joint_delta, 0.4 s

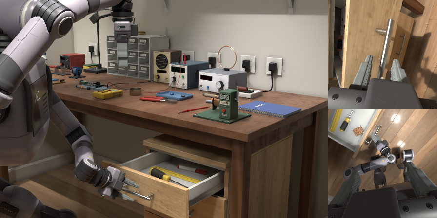R joints 142 -12 -116 50 -29 100 -125, 400 54 500, 0 0 -100, 0 -100 0, 94. L joints 34 13 -83 97 -18 -107 23, 416 103 30, 70 42 -58, -42 -42 -81, 40. Torso joints 128. Camera 445 -1289 668, 6 97 -24, 100 -6 0

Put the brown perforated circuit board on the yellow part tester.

L494507557595547476489500
